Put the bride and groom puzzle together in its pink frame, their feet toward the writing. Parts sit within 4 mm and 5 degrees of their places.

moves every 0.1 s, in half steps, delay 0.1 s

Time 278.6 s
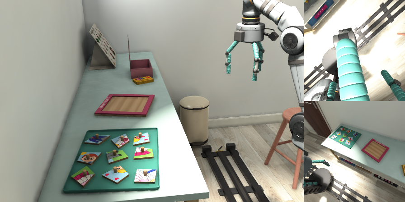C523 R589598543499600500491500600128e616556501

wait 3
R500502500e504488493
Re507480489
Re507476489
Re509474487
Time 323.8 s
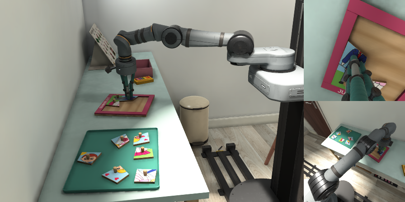C523 R465645624499599516581510443012e521567595

hold
hold
R497502505
R497500505500500500510
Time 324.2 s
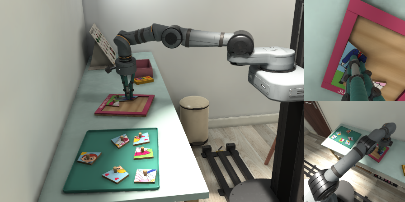C523 R465645624500599516581510443012e521568596

R497500505500500500509
R499500504
hold
hold
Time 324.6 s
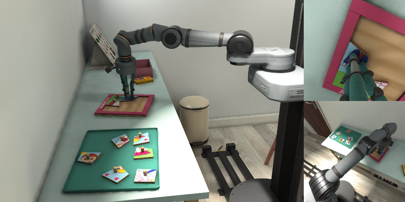C523 R465645625500599516581509443021e521568596

hold
hold
R500484500500500500503
R501468498500498500500
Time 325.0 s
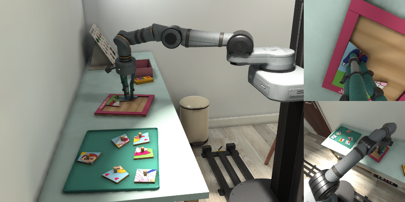C523 R464644625500599516581510443022e521567596

R504462484500492500500
R506468465499488498500
R506482438497482497500
R510494415495476497500
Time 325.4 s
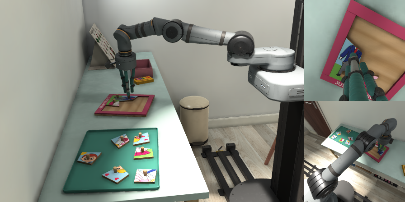C523 R465637617499599515586508450024e522558590

R514500402496474499500
R516498393496474499500e519464423
R515500391495474497500
R514500393495474497500
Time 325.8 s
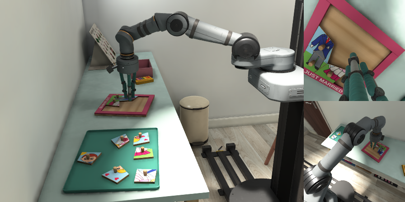C523 R468637595497599511595506468024e526550575

R514500395496474499500
R516500395496476499500
R516500393496476499500
R514500393494474500500
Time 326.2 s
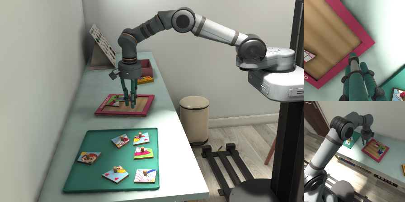C523 R472637572495600507599506486024e530544561

R514500395494474500500
R514500395496474501500
R514500393496474501500
R514500393494476502500
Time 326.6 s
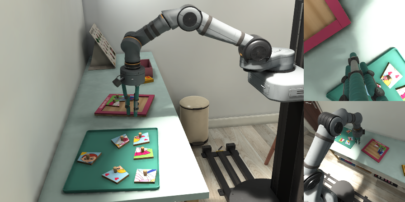C523 R475637549494600503600506506024e534541548

R514500395494476502500
R516500395496474501500
R514500393496474501500
R514500393495474504500
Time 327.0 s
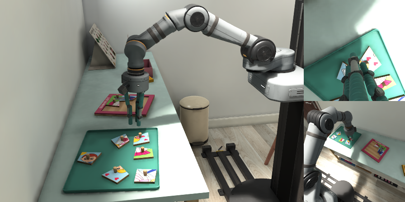C523 R478637526492600498597508525024e537541536

R512500396495474504500
R514500393495474504500
R514500393497474503500
R514500393497474503500
